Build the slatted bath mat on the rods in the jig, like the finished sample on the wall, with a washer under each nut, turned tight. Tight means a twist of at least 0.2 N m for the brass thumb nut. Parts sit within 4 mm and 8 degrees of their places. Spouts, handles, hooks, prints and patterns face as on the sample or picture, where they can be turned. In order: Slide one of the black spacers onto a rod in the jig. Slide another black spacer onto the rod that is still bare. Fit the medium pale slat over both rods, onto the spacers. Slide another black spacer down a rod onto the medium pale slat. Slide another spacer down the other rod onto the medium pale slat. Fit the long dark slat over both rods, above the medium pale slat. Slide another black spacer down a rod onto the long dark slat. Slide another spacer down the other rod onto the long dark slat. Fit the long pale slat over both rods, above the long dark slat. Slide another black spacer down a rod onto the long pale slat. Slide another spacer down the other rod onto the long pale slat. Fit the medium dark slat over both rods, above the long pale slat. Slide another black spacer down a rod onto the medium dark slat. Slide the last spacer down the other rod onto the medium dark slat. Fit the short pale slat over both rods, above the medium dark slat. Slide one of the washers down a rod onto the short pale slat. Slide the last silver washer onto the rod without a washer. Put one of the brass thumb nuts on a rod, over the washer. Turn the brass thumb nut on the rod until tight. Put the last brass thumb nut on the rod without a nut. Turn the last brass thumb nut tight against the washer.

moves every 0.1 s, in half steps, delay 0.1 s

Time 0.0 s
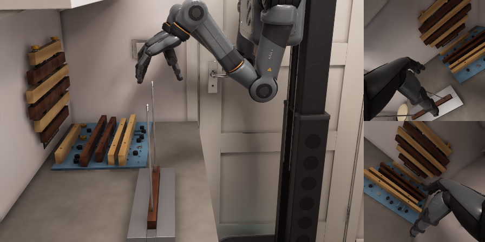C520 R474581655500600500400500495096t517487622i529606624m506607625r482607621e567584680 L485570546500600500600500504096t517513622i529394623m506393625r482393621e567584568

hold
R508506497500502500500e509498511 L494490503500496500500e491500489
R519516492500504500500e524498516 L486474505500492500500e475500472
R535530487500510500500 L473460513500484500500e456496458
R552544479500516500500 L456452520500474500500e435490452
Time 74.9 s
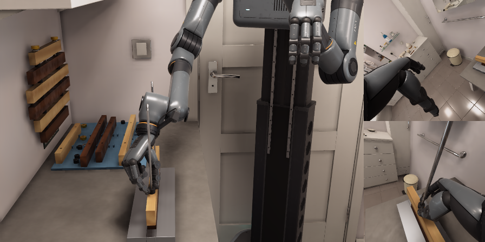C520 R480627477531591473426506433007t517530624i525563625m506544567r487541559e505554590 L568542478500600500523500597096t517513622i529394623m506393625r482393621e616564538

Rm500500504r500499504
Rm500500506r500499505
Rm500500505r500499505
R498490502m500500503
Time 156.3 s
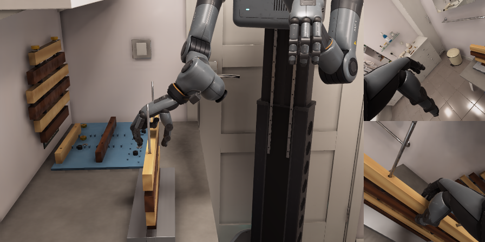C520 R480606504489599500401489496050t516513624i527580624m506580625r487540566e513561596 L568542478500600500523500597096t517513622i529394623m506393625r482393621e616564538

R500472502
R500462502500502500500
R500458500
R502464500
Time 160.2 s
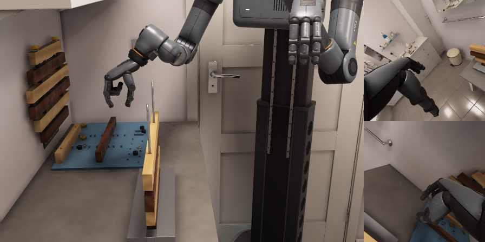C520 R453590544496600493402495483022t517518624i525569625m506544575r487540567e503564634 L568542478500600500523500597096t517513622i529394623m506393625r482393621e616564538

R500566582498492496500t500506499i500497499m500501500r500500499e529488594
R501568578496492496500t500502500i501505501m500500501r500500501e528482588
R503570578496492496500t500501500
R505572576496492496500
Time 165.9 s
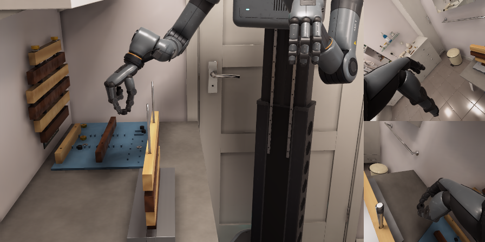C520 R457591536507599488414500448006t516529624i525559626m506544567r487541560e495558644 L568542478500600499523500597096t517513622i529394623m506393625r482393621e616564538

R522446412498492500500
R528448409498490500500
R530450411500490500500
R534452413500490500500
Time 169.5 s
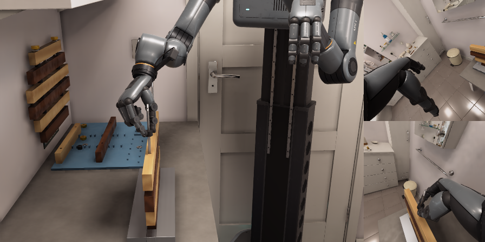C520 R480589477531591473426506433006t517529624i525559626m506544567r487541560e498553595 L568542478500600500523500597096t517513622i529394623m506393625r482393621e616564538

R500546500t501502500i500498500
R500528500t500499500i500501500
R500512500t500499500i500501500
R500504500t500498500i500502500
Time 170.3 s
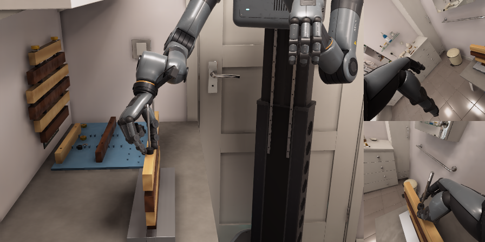C520 R480598477531591473426505433014t516524624i525565626m506544568r487541561e499554596 L568542478500600500523500597096t517513622i529394623m506393625r482393621e616564538

Rt501500500m500500505r500499504
R500494502t500501500m500500504r500500503
R495478507
R484466518502500500500
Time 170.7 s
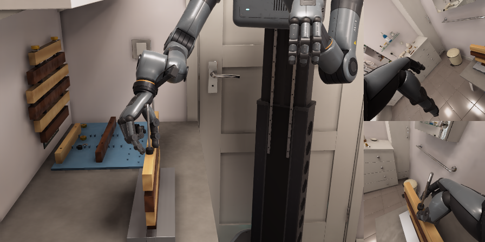C520 R480597477531591473426505433017t517523623i526569625m506544574r487540566e499555596 L568542478500600500523500597096t517513622i529394623m506393625r482393621e616564538

R468466545504504500500
R456474570508510501500
R450488587510514503500
R448496593512514503500
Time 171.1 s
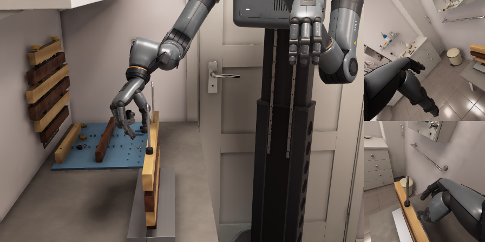C520 R472591489529593475422507437017t517523623i526569625m506544575r487540566e495556603 L568542478500600500523500597096t517513622i529394623m506393625r482393621e616564538

R446500593514516503500
R448502593516518503500e481502558
R450508595516520503500e483500558
R452514595518522504500
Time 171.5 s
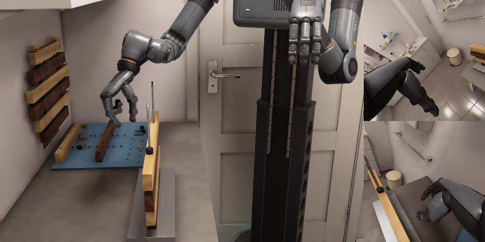C520 R461591510524595482415511449017t517523623i526569625m506544575r487540566e492557617 L568542478500600500523500597096t517513622i529394623m506393625r482393621e616564538

R456524594518522504500
R458530594518522504500
R464540592520522504500
R468548589520522504500
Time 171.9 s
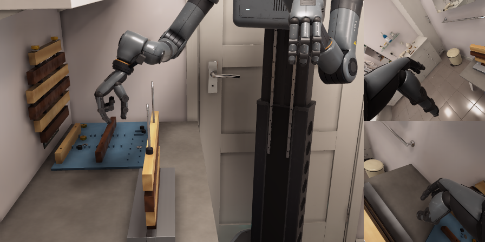C520 R451597531518598491407514466017t517523623i526569625m506544575r487540566e492558629 L568542478500600500523500597096t517513622i529394623m506393625r482393621e616564538

R474556587518524504500
R480558588518524504500
R486554590518522504500e510500541
R490550593516520505500
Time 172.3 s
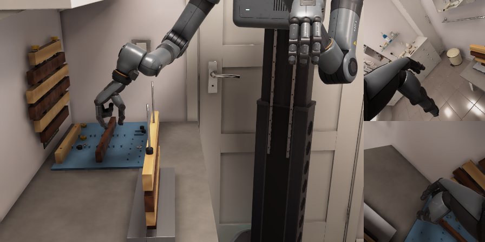C520 R445609551515599503402515485017t517523623i526569625m506544575r487540566e494559638 L568542478500600500523500597096t517513622i529394623m506393625r482393621e616564538

R495546597516518503500
R501540598516518503500
R503534596518522504500
R505530596523526506500
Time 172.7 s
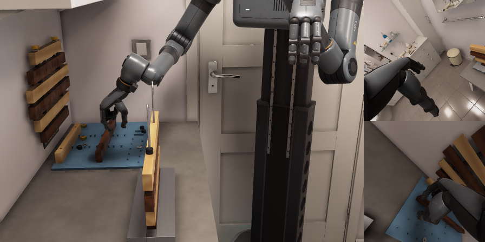C520 R444619573514598513401513502017t517523623i526569625m506544575r487540566e498559649 L568542478500600500523500597096t517513622i529394623m506393625r482393621e616564538

R509528598525528506500e517496531
R511526601522528504500e517494533
R512524603520526504500e519496534
R512522603520524504500e521496534
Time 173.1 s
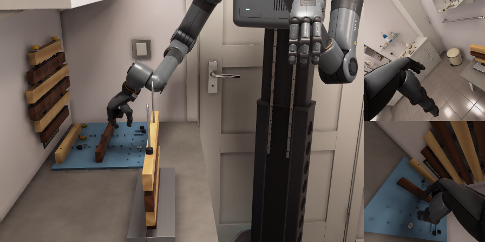C520 R446625596514596526403507525017t517523623i526569625m506544575r487540566e503558656 L568542478500600500523500597096t517513622i529394623m506393625r482393621e616564538

R514520605520522504500e521492534
R514518605518522504500e523490536
R516518605516522505500e523490536
R515518603516520503500e523488536
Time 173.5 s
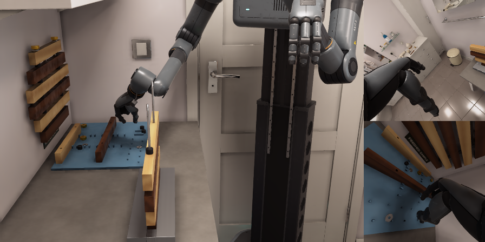C520 R449629619516592536409500542017t517523623i526569625m506544575r487540566e508557665 L568542478500600500523500597096t517513622i529394623m506393625r482393621e616564538

R515518603516518503500e521486534
R516518605516518503500
R516520605514516503500
R515524601512516503500
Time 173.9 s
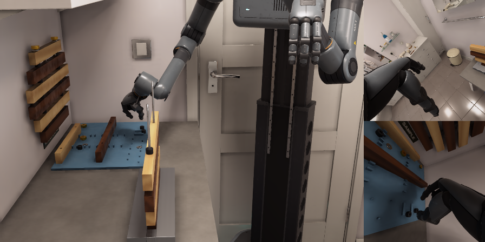C520 R453633643520587545416492554017t517523623i526569625m506544575r487540566e513554672 L568542478500600500523500597096t517513622i529394623m506393625r482393621e616564538

R512536587510514503500
R510544567508508503500
R505542536506504501500
R501532512
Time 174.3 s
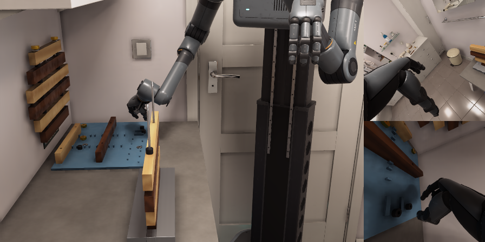C520 R455642661523584549421486560017t517523623i526569625m506544575r487540567e517553676 L568542478500600500523500597096t517513622i529394623m506393625r482393621e616564538

R500516500
R500506500
Re494496503
hold
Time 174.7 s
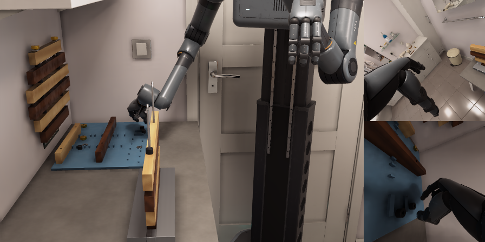C520 R455645661523584549421486560017t517523623i526569625m506544575r487540566e517554674 L568542478500600500523500597096t517513622i529394623m506393625r482393621e616564538

hold
hold
R500512498
R502524500498500500500
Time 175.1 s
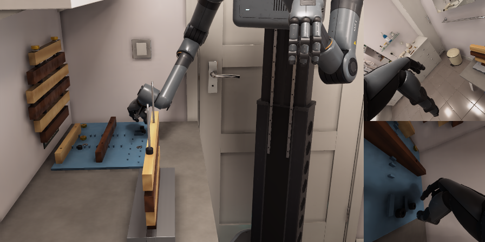C520 R455645661523584549421486560017t517523623i526569625m506544575r487540566e516554674 L568542478500600500523500597096t517513622i529394623m506393625r482393621e616564538

R502526500
R500524500
R498514500
hold
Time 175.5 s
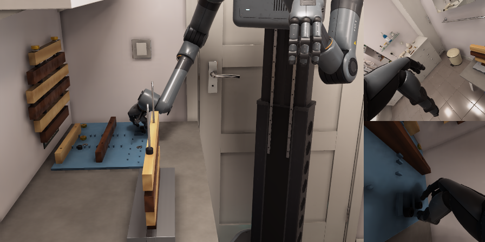C520 R455651661523584549421486560017t517523623i526569625m506544575r487540566e516556671 L568542478500600500523500597096t517513622i529394623m506393625r482393621e616564538

hold
Rt500502500i500497500
Rt500504500i499495500
Rt500504500
Rt500504500i499495500
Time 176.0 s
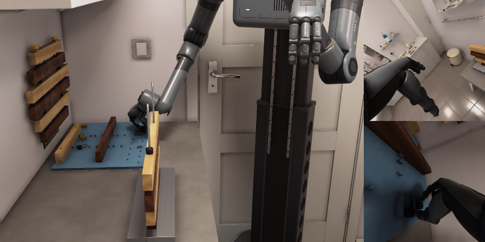C520 R455651661523584548421486560014t517525623i525567625m506544575r487540566e516556671 L568542478500600500523500597096t517513622i529394623m506393625r482393621e616564538

Rt500503500i499495500
Rt500503500i499495500
Rt500504500i499495500
Rt501501500i500498499
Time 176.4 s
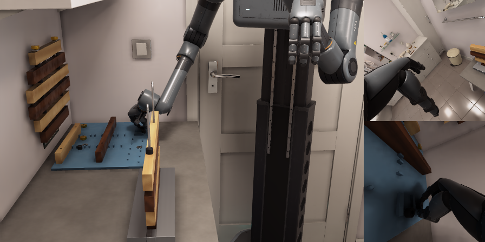C520 R455651661523584548421486560007t517529623i525561625m506544575r487540566e516556671 L568542478500600500523500597096t517513622i529394623m506393625r482393621e616564538

Rt501504499i500495498m500500498r500500498
Rm500500497r500500497
Rt500506499i499494499m500500497
Rm500500497r500500497
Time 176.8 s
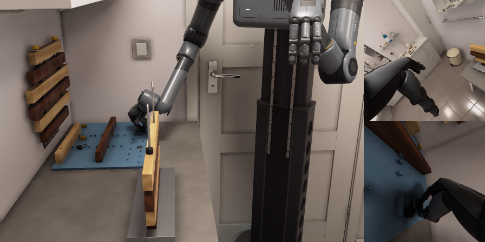C520 R455651661523584548421486560006t517529623i525560625m506544573r487540565e516556671 L568542478500600500523500597096t517513622i529394623m506393625r482393621e616564538

Rm500500497r500500497
Rt501505499m500500497
hold
R502498500m500500498r500501498
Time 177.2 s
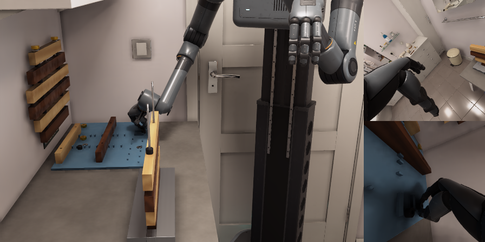C520 R455651661523584548421486560006t516530624i525560625m506544569r487540561e516556671 L568542478500600500523500597096t517513622i529394623m506393625r482393621e616564538

R502482500
R500462496500498500500
R500444478500494500500
R504434455500488500500
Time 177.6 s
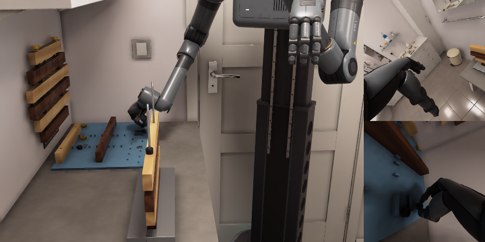C520 R455647661522585548421486560006t516530624i525560625m506544567r487541559e517555673 L568542478500600500523500597096t517513622i529394623m506393625r482393621e616564538

R505444427502480500500e490492505
R507460403502474500500e481502488
R506468393500470498500e480508480
R508468395500468498500e480510478
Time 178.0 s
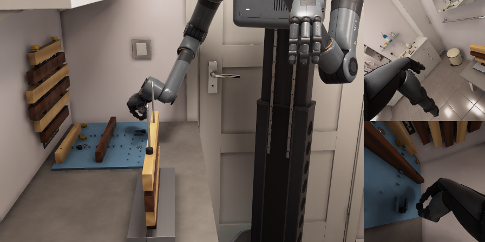C520 R456635646515584552413486548006t516530624i525560625m506544567r487541559e515553675 L568542478500600499523500597096t517513622i529394623m506393625r482393621e616564538

R513466398500464500500e480508480
R515462402500464500500e478504482
R518458408500464500500
R518454414500462500500
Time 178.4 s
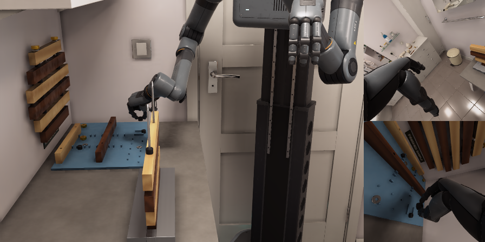C520 R458627623501584554404486523006t516530624i525560625m506544567r487541559e511554670 L568542478500600500523500597096t517513622i529394623m506393625r482393621e616564538

R521452420500462500500
R525450423498464500500
R527446427498464498500
R528444431500462498500
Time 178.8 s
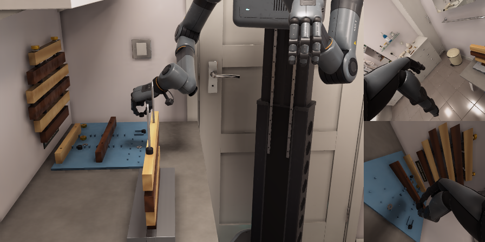C520 R463616605485584552401486495006t516530624i525560625m506544567r487541559e506554668 L568542478500600500523500597096t517513622i529394623m506393625r482393621e616564538

R530442433500462500500e471490489
R530440433500464500500t502505499e468492485
R528438431500464500500e470494479
R525438427500464500500
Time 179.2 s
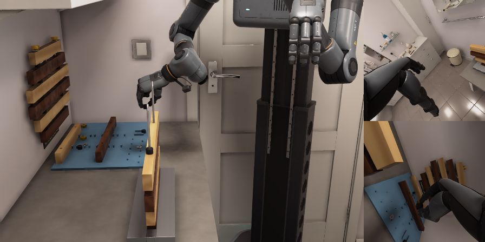C520 R469603589471584546407486467006t516530624i525560625m506544567r487541559e500552665 L568542478500600500523500597096t517513622i529394623m506393625r482393621e616564538

R523438428500462500500
R522440430500462500500
R520440430500464500500
R517440428500464498500
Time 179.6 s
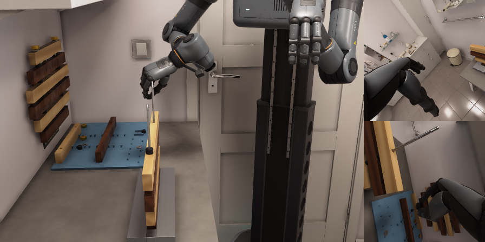C520 R474589573459584536420486441006t517529624i525560625m506544567r487541559e494552659 L568542478500600500523500597096t517513622i529394623m506393625r482393621e616564538

R515440424500462498500e466492457
R513436420498464500500e465490451
R514434416498466500500e471494442
R514436416500466498500
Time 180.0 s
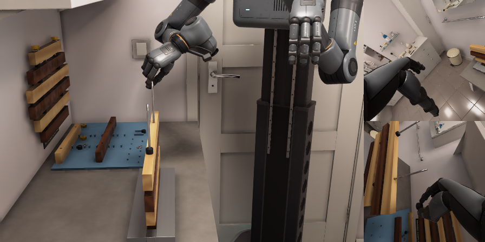C520 R477576556451584523440486421006t517529624i525560625m506544567r487541559e487551649 L568542478500600500523500597096t517513622i529394623m506393625r482393621e616564538

R513438419500468498500
R511446427498474500500
R509476449498484500500
R506502473500492500500
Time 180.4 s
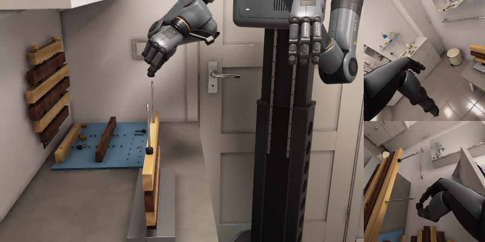C520 R480562538447584511460487409006t517529624i525560625m506544567r487541559e482549634 L568542478500600499523500597096t517513622i529394623m506393625r482393621e616564538

R501510490500496500500
R500506498
R500502500
hold
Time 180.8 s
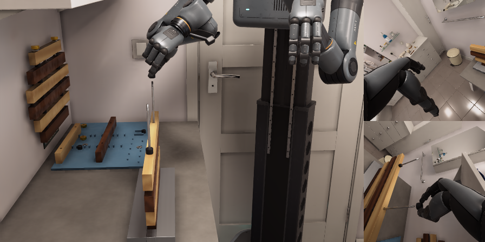C520 R481563534447584509463487408006t517529624i525560625m506544567r487541559e482550632 L568542478500600500523500597096t517513622i529394623m506393625r482393621e616564538

hold
R500506500
R500510500
R500512500498500500500
